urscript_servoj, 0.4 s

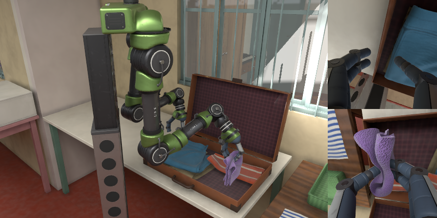R joints -26 -7 117 -49 -90 -116, 451 -165 980, 13 -15 -98, -65 73 -20, 5, tips 0 -10 142, 12 11 144, -12 13 145. L joints 36 -19 116 31 -105 114, 256 309 895, -37 -8 -93, 70 -67 -22, 44, tips 0 31 145, 12 -30 147, -12 -30 147. Torso joints 739. Base. Camera -19 -1190 1699, 13 91 -39, 99 -15 -2
servoj([-0.4473, -0.1227, 2.0405, -0.8536, -1.5793, -2.0175]) # right
rq_move(245) # right
set_thumb([0.000, -0.010, 0.142]) # right
set_index([0.012, 0.011, 0.144]) # right
set_middle([-0.012, 0.013, 0.145]) # right
servoj([0.6355, -0.3317, 2.0256, 0.5416, -1.8320, 1.9929]) # left
rq_move(165) # left
set_thumb([0.000, 0.031, 0.145]) # left
set_index([0.012, -0.030, 0.147]) # left
set_middle([-0.012, -0.030, 0.147]) # left
set_torso([0.739])
set_base([0.000, 0.000, 0.0000])

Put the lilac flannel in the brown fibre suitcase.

servoj([-0.4564, -0.1233, 1.9505, -0.9510, -1.5023, -1.9277]) # right
rq_move(255) # right
set_thumb([0.000, 0.014, 0.128]) # right
set_index([0.012, -0.008, 0.135]) # right
set_middle([-0.012, -0.009, 0.135]) # right
servoj([0.9542, -0.2843, 1.9815, 0.5544, -1.8872, 1.9076]) # left
rq_move(143) # left
set_thumb([0.000, 0.037, 0.145]) # left
set_index([0.012, -0.036, 0.147]) # left
set_middle([-0.012, -0.035, 0.147]) # left
set_base([0.000, 0.000, 0.0001])
